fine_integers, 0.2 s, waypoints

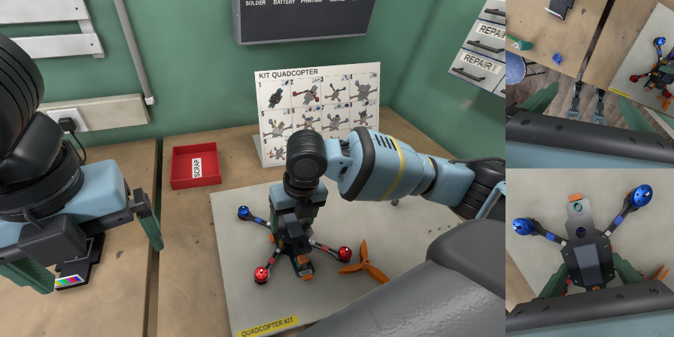R 422 -258 886, 0 0 -100, -19 -98 0, 79. L 360 68 1097, 0 0 -100, 0 -100 0, 110. Base. Head -25 43. Camera 163 -35 1369, 66 -31 -68, -42 -91 0
42202,-25817,88608,-31245,2925,-23,7872,35972,6793,109679,31410,25,37,11000,0,0,0,-4350,7522

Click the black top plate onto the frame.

42201,-25817,87760,-31239,2922,-17,6873,35950,6787,109695,31411,24,36,11000,12,0,1,-4342,7526
